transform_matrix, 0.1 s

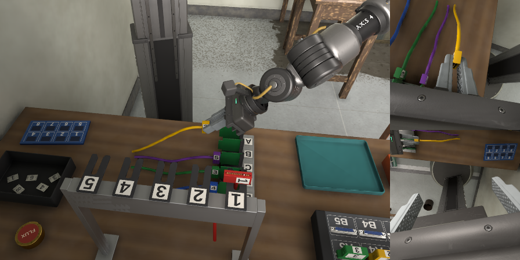R 299 -110 506, 0 0 -100, 0 -100 0, 110. L 392 53 110, -23 -67 -70, -96 26 6, 9. Camera 882 -88 660, -65 14 -74, 21 98 0
right matrix: 1.000 -0.001 -0.001 0.299 -0.001 -1.000 0.000 -0.110 -0.001 0.000 -1.000 0.506; gripper: 0.110
left matrix: -0.143 -0.962 -0.231 0.392 -0.689 0.264 -0.675 0.053 0.710 0.063 -0.701 0.110; gripper: 0.009

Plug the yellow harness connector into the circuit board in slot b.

right matrix: 1.000 0.000 -0.001 0.299 0.000 -1.000 0.000 -0.110 -0.001 0.000 -1.000 0.506
left matrix: -0.230 -0.945 -0.231 0.391 -0.662 0.326 -0.675 0.062 0.713 -0.002 -0.701 0.076; gripper: 0.000
